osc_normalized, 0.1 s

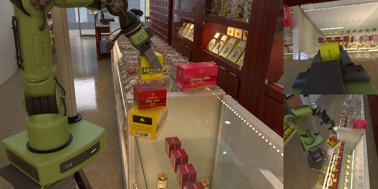R 247 288 253, 33 42 -85, 79 -61 0, 53. Camera 721 -406 463, -56 74 -36, 80 60 0

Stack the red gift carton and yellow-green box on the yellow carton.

[0.000, 0.000, 0.000, 0.000, 0.000, 0.000, 0.23]
